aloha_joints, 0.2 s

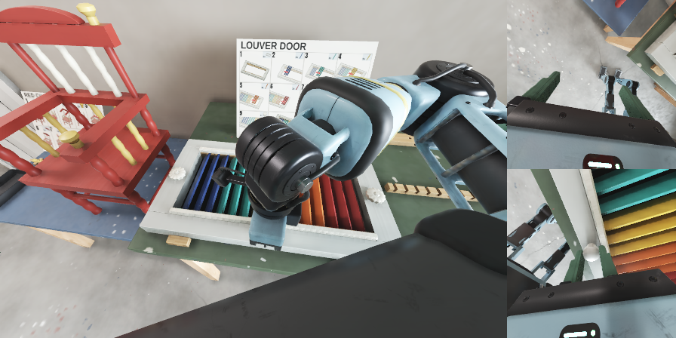R joints 123 28 -86 135 -83 92 45, 311 -84 919, -2 -2 -100, 88 -47 -1, 28. L joints 146 80 -89 131 112 -107 55, 341 351 1029, 0 0 -100, 0 -100 0, 110. Torso joints 366. Base. Camera 202 -22 1262, 61 -18 -77, -28 -96 0
[2.554, 1.388, -1.548, 2.290, 1.957, -1.864, 0.962, 1.00, 2.147, 0.489, -1.504, 2.361, -1.448, 1.612, 0.794, 0.25, 0.366, 0.000, 0.000, 0.000]

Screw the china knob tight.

[2.552, 1.390, -1.550, 2.290, 1.956, -1.864, 0.960, 1.00, 2.167, 0.485, -1.522, 2.366, -1.458, 1.599, 1.273, 0.00, 0.366, 0.000, 0.000, 0.000]
